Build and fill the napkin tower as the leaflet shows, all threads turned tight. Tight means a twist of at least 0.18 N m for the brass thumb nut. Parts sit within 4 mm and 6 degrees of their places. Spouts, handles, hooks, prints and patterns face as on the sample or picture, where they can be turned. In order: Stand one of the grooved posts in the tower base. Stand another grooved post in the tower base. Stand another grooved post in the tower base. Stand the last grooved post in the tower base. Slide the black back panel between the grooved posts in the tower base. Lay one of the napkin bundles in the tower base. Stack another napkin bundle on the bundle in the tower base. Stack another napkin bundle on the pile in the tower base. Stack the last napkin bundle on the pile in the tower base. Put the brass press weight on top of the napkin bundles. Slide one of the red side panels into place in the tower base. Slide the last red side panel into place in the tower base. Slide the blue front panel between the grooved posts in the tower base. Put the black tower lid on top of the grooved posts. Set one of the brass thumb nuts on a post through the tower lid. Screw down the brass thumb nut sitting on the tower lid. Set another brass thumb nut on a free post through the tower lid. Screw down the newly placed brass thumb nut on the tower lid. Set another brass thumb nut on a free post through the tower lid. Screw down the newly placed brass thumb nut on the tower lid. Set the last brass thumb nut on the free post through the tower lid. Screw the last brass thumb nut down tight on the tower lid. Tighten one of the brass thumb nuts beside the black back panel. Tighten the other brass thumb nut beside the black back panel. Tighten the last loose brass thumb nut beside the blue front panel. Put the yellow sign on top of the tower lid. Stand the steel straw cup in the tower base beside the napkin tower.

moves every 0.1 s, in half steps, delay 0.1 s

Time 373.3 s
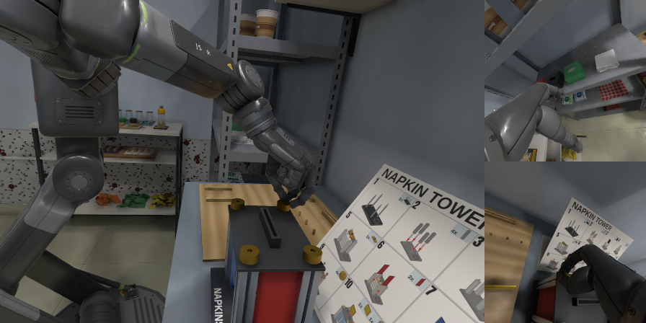C518 R528552363501600501594499466000t523546620i522554624m507563625r490542556l478541551e452486313 L421500570500600500412500453096t515512623i521394624m504394625r487393622l472396602e337499561

R493504490499560503500
R491502491499552503500t495512495i498489496l500501500
R489504492497534504500t496513494m499485494r500501500
R488504493497516504500t496514494
Rt496515493i498488495m499484493
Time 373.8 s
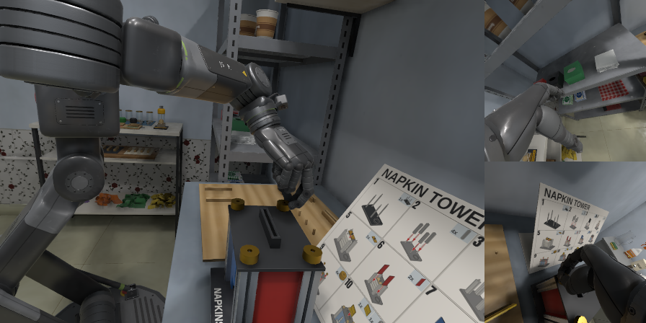C518 R529552363502600500577499436000t522546620i523555625m507563626r490543556l478542551e460495315 L421500570500600500411500453096t515512623i521394624m504394625r487393622l472396602e337499561

hold
Rm498483493
Rt496512494i497490496m499485494
R487504491t494500500i499499499m499493497r500498504l501498502
R487502491t493484503i500510500m500504499r500496505l501498506
Rt492477504i501512500m499508499r500498508l501498507
R488500493t490474504i501512501m499508500r500499506
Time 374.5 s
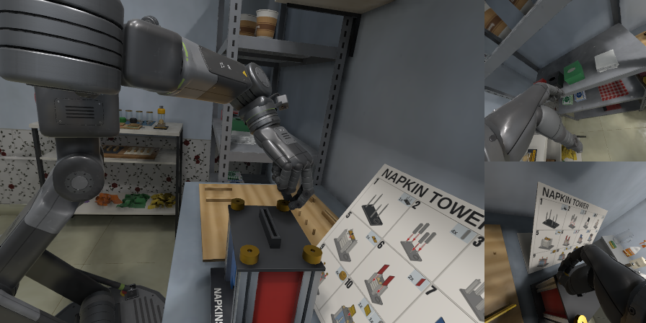C518 R528551362502600500576499435010t523539621i524562625m507567625r490540561l479540556e460494315 L421500570500600500411500454096t515512623i521394624m504394625r487393622l472396602e337499561

Rt488475503i499509501r500501504l500499503
R497492499t495488500m500502500r500500502
R501474502501496502500t500499500l500500501
R498462501501488502500t502505500m500499500
R487462497500476500500
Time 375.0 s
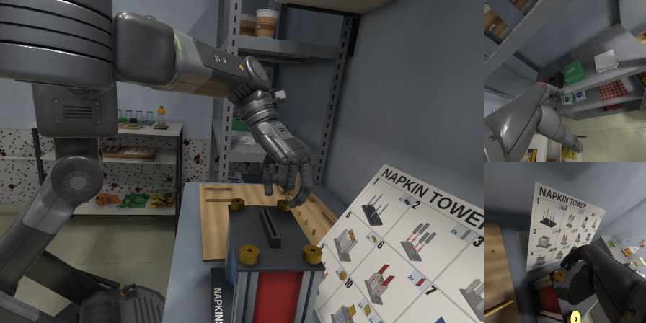C518 R526548361501600500577500436038t513518624i524571626m506572625r490540566l478539559e459494315 L420500569500600500411500454096t515512623i521394624m504394625r487393622l472396602e337499561

R477470494498466501500e441454480
R465478493500462500500e429450484
R458484492501462502500
R454486494501462502500
R454490496500462500500
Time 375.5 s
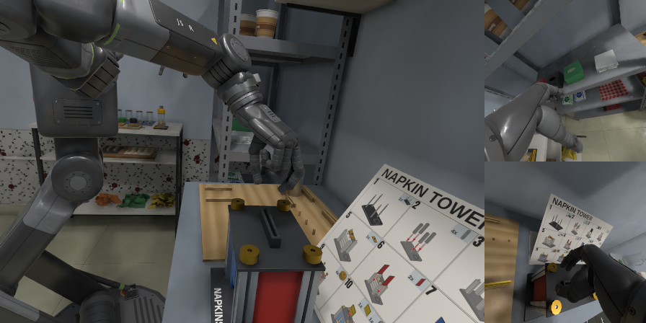C518 R518542360500600500593500462034t514522624i523571626m506571625r490540566l479539560e445482311 L420500569500600500411500454096t515512623i521394624m504394625r487393622l472396602e337499561

R452494497500462500500
R454504498500464500500
R460516500500462500500
R471528501501464502500
R484540499501472502500
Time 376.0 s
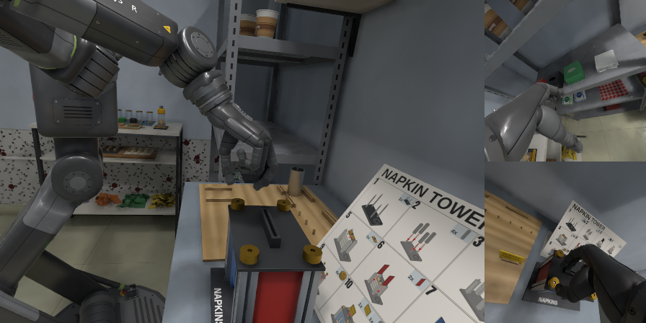C518 R506544359500600500600500499034t514522624i523571626m506571625r490540566l479539560e423472311 L420500570500600500411500454096t515512623i521394624m504394625r487393622l472396602e337499561

R494544501500480500500
R500542500500490500500
R503528501
R503512501
hold
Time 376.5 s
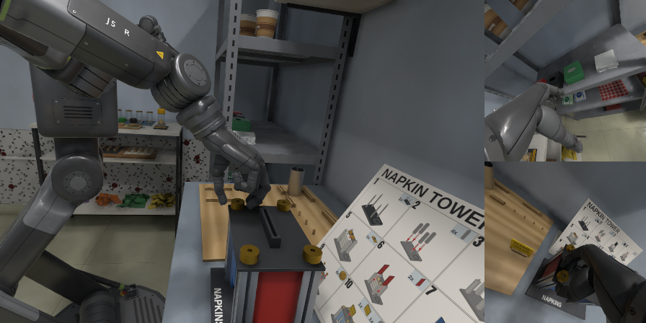C518 R505553359500600500600500508034t514522624i523571626m506571625r490540566l479539560e424474311 L420500569500600500411500453096t515512623i521394624m504394625r487393622l472396602e337499561

hold
R502500499t501501500i500499500m500499500
R504500498500496500500t501507499i500496499m500496499r500500499l500500499
R503500496501476502500t500502500i500498500m500498500r500500501l501500500
R502500499501456502500t500505499i500497499m500497499r500501500
R500500500500450500500t500498500i500501500m500501500r500500501
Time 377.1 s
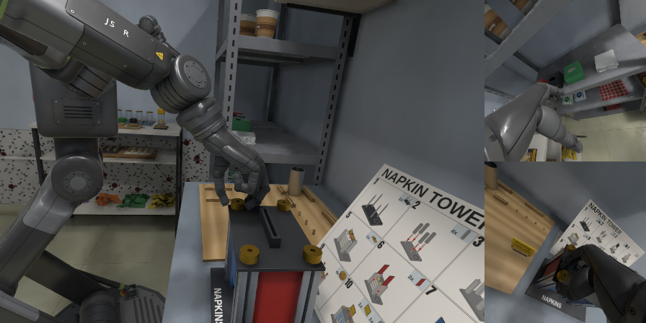C518 R505553359499600500598501518028t515526624i523569625m506569625r490540566l479539559e424470312 L420500569500600500411500454096t515512623i521394624m504394625r487393622l472396602e337499561

R503498501499450498500e507468514
R504498498499454498500t500498501e496512496
R505498497500454500500e486558476
R502500499501448502500
R501500502501434502500
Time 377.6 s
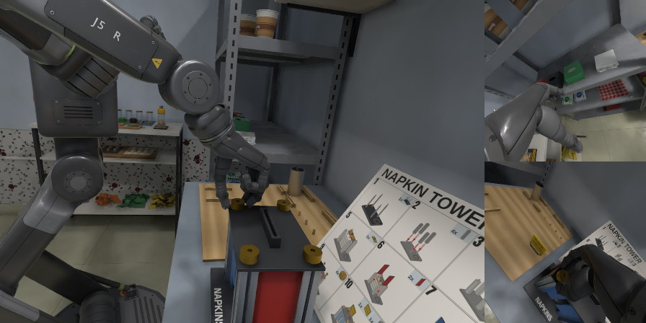C518 R505553358500600500582500557030t515524624i523569625m506569625r490540566l479539560e423475310 L420500570500600500411500454096t515512623i521394624m504394625r487393622l472396602e337499561

R501500502500422500500
R504500503500422500500t500506500i500496500m500496500
R504500503500430500500
R504500503500450500500t500506500i500496500m500496500
Rt500500499i500496500m500496500
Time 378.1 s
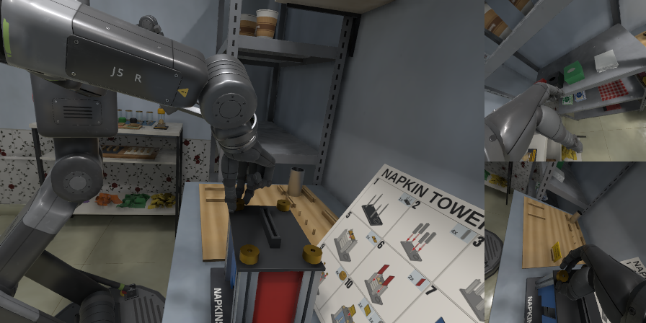C518 R505553358500600500537500593023t515528625i523567625m506566625r490540566l479539560e430488307 L420500569500600500411500454096t515512623i521394624m504394625r487393622l472396602e337499561

Rt500500499i500496500m500496500
R501498502i500496500m500501500
R500498500500516500500t499500500i500496500m500501500
R500500500500542500500t500506499i500499499m500497499r500500499
R500500500500564500500t501516496i499494498m500491497r500500497l500500498
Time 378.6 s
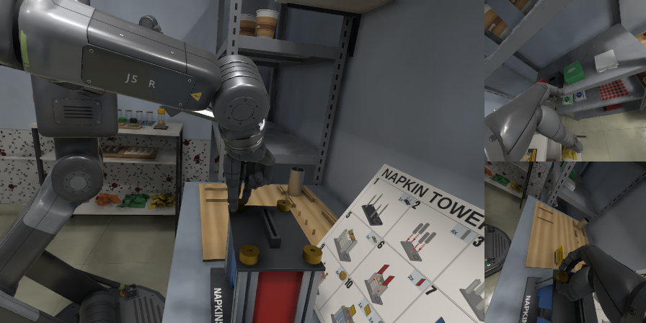C518 R505553358500600500535500594021t515528624i524562626m506565625r490540566l479539560e429487307 L420500569500600500411500453096t515512623i521394624m504394625r487393622l472396602e337499561

R502500499498578501500t502516495i499493497l500500497
R503498501498578501500t503518494i498491497m500490496r500500497
R503498501499568498500t504519493i498489496m499488495r500500497l501500497
R503498501499558498500t506522492i497489496m499487494r500500497e499428525
R502498499500552500500t507524491i497488496m499486494r500500497l500500498
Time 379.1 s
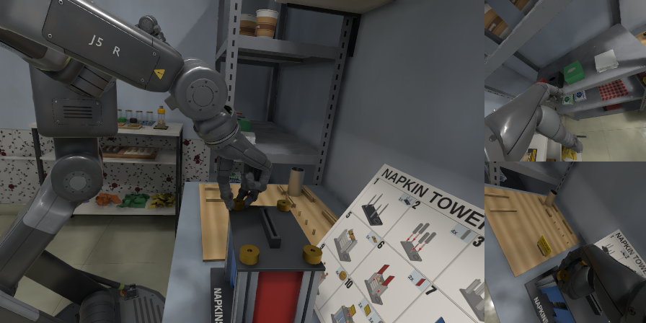C518 R505553359499600499580501560017t512531623i524562625m506564625r490540562l479539556e424474311 L420500570500600500411500453096t515512623i521394624m504394625r487393622l472396602e337499561

R502498499501552502500t509524491r500500497l500500498e496488504
R502498499500556500500l500500498
R502498499500562500500t511524491m500485494r500501497l500501498
R502498499500568500500
R504498498500570500500t513524491m499484493l500501499
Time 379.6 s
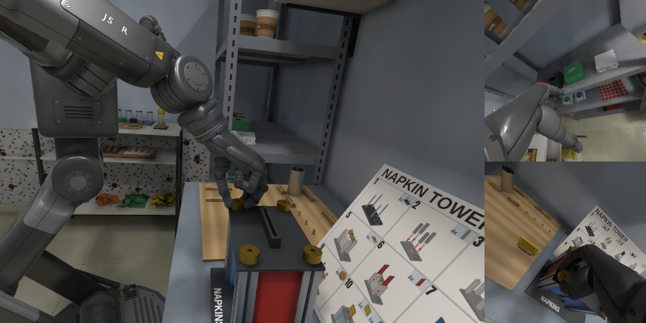C518 R505553359499600500599501512016t509532623i524561625m507565625r491540558l479540553e425473311 L420500569500600500411500453096t515512623i521394624m504394625r487393622l472396602e337499561

R503498496497568499500
R502498495498562501500m498482492r499501499l500501499
R501500493498556501500
R501500493498546501500
R498498492498528501500t510523491i498492497m497481491r500502499
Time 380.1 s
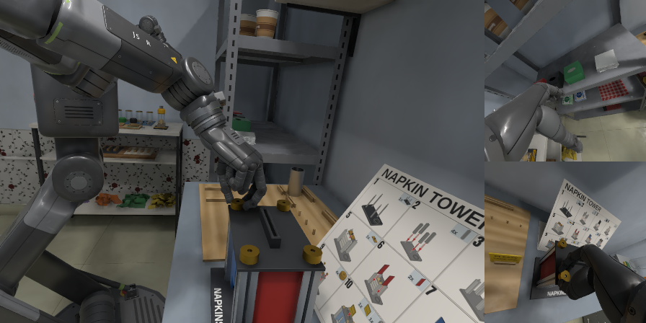C518 R505553360501600501592500461015t512532623i523558624m508566626r490541556l478541551e436481310 L420500570500600500411500453096t515512623i521394624m504394625r487393622l472396602e337499561

R497500490
Rt500517494m498480491
Rt495515494i499493497m499483493
Rt495507498m499485494
Rt494501500i500496499m499489496r500499502l500500501
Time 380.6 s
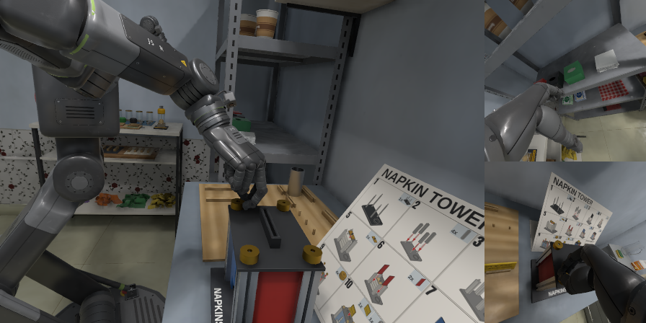C518 R506552360502600501589499454000t525550618i522556623m506562626r490543556l478541551e438482310 L421500570500600500411500453096t515512623i521394624m504394625r487393622l472396602e337499561

Rt492488504i501505501m500498498r500497503l501499503
Rt491476506i501511501m500505499r500498508l501498507
Rt490475507i501511501m500507500r500499505
Rt488471507m500507500r500500503
Rt487473505m500503500r500500502l500500502
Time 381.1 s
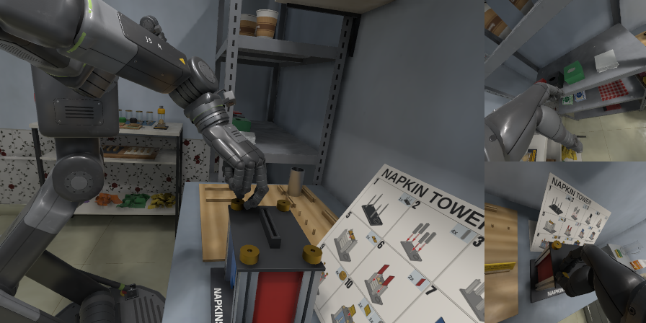C518 R506551359502600500588499453019t522534622i524568625m507569625r490541563l479539558e437481310 L420500570500600500411500454096t515512623i521394624m504394625r487393622l472396602e337499561

Rt486478502l500500502
Rt498498500r500500502
Rt502506500r500500502
Rt504508500
Rt503505500
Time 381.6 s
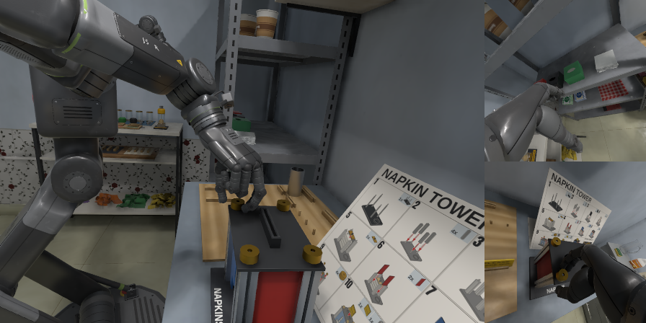C518 R505553359500600500588500453032t514522625i524569625m506570625r490540566l479539560e437481310 L420500569500600500411500454096t515512623i521394624m504394625r487393622l472396602e337499561

hold
R502500504
hold
hold
hold
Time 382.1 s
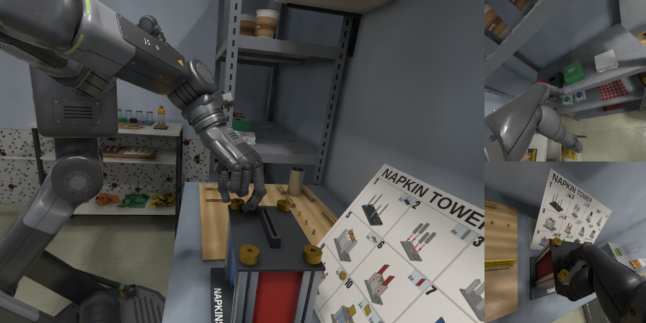C518 R505553359500600500588500453030t515524625i524569625m506570625r490540566l479539560e438482310 L420500569500600500411500454096t515512623i521394624m504394625r487393622l472396602e337499561

hold
R501498502500496500500
R501498502500476500500
R501500502500452500500
R502500499501430502500
R500500500501418502500
